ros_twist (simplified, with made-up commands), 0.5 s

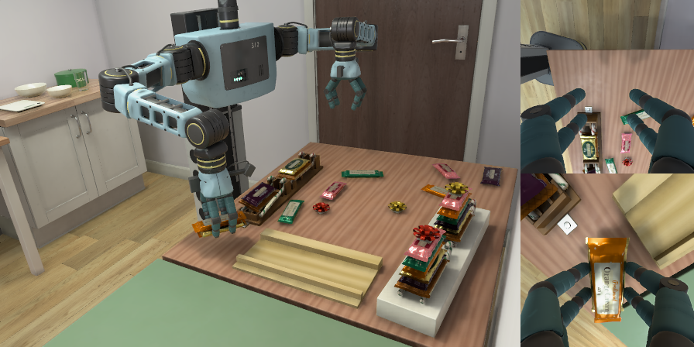R 502 -451 58, 0 0 -100, 92 -39 0, 40, tips 18 -28 131, 19 28 131, -19 28 131, -19 -28 131. L 403 140 170, 0 0 -100, 97 24 0, 53, tips 18 34 131, 19 -35 131, -19 -35 131, -19 34 131. Base. Camera 1193 -928 544, -69 60 -41, 68 72 -8

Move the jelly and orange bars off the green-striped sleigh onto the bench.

right_twist: {linear: {x: 0.005, y: -0.066, z: -0.059}, angular: {x: 0.00, y: 0.01, z: -0.71}}
right_gripper: {position: 0.025}
right_thumb: {thumb_x: 0.000, thumb_y: 0.000, thumb_z: 0.000}
right_index: {index_x: 0.000, index_y: 0.000, index_z: 0.000}
right_middle: {middle_x: 0.000, middle_y: 0.000, middle_z: 0.000}
right_ring: {ring_x: 0.000, ring_y: 0.000, ring_z: 0.000}
left_twist: {linear: {x: 0.000, y: 0.000, z: 0.000}, angular: {x: 0.00, y: 0.00, z: 0.00}}
left_gripper: {position: 0.053}
left_thumb: {thumb_x: 0.000, thumb_y: 0.000, thumb_z: 0.000}
left_index: {index_x: 0.000, index_y: 0.000, index_z: 0.000}
left_middle: {middle_x: 0.000, middle_y: 0.000, middle_z: 0.000}
left_ring: {ring_x: 0.000, ring_y: 0.000, ring_z: 0.000}
cmd_vel: {linear: {x: 0.000, y: 0.000}, angular: {z: 0.000}}
